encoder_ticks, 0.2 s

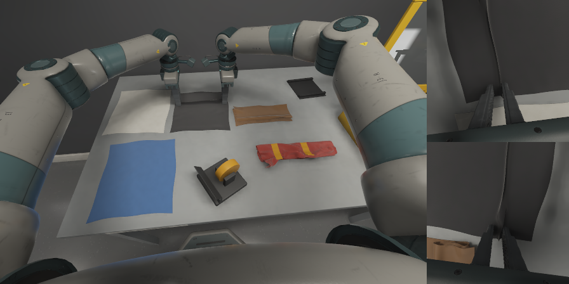R joints 94 18 -109 68 -80 75 -39, 736 -119 864, 0 0 -100, 100 -4 0, 18. L joints 85 16 -90 63 -94 86 -45, 746 95 864, 1 0 -100, -100 4 -1, 18. Torso joints 671. Base. Head -6 54. Camera 129 -7 1386, 58 -6 -82, -10 -100 0
3119,2251,808,2820,1141,2899,1599,18,3014,2225,1023,2768,978,3025,1540,18,671,0,0,2048,1984,2667

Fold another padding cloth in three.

3120,2256,806,2835,1138,2896,1609,15,3011,2233,1021,2787,976,3024,1552,15,671,0,0,2048,1983,2667
